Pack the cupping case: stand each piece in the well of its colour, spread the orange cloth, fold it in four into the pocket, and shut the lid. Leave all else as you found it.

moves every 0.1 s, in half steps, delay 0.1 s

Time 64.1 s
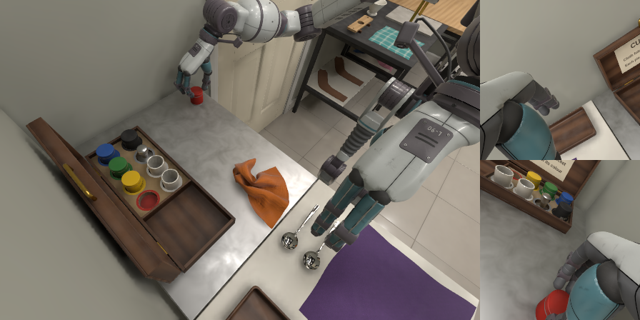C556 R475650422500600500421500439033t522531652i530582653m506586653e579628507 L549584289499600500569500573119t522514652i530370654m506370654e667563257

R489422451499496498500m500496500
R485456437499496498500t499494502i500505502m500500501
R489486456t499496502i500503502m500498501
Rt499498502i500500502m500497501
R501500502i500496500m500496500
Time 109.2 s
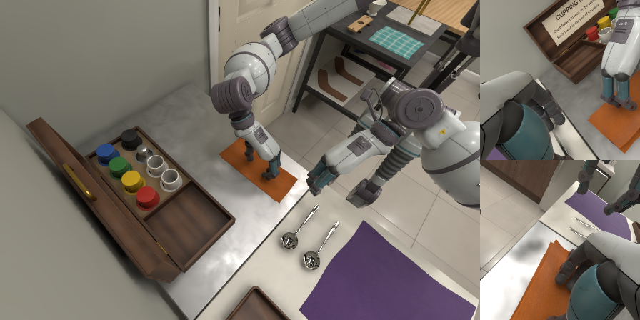C556 R531664352499600501575501434050t521523653i530594654m506594654e549626468 L567638327493600496584508554050t521477653i530407655m506406654e683612274

R500512500
R500514500
Rm500500501
R498512501
hold
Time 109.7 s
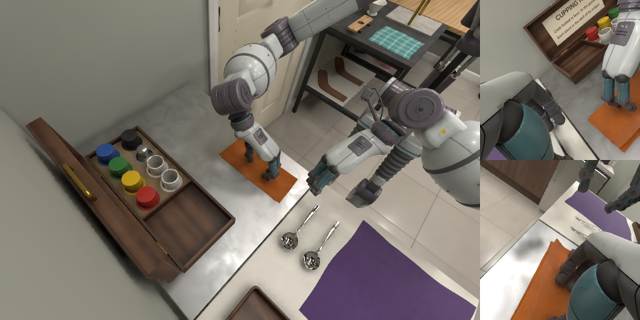C556 R531665352500600500575500434050t521522653i530593654m506593654e549626468 L568638327493600496584508554050t521477653i530407655m506406654e683612274

Rt501500501
L497498499
Ri499501501m500501501
Rt500503500i500498500m500497500
R498512501t500506500i500496500m500495500
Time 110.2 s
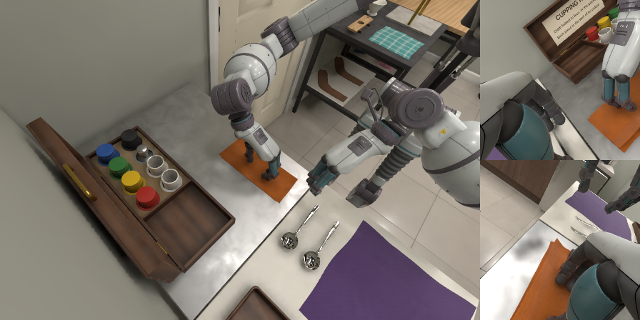C556 R531665352500600500575500434050t521523654i530593655m506593654e549626468 L568638327493600496584508554050t521477653i530407655m506406654e683612274

Ri500495500
R500510500m500495500
Rt500505499i500496500m500496500
Rt501505499i500496500m500496500
Ri500496500m500496500
